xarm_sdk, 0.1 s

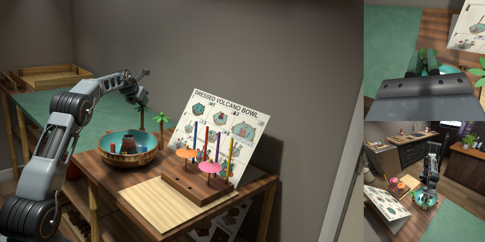R 740 137 222, 75 -3 -66, -5 -100 -1, 16. Base. Camera -345 -635 668, 82 43 -37, 49 -87 6
arm.set_servo_cartesian([740.4, 136.7, 222.2, -179.4, -48.9, -3.2])
arm.set_gripper_position(149)
base.move(0.0, 0.0, 0.0)

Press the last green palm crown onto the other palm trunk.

arm.set_servo_cartesian([740.5, 136.7, 225.0, -179.5, -48.9, -3.1])
arm.set_gripper_position(0)
base.move(0.2, 0.0, 0.0)
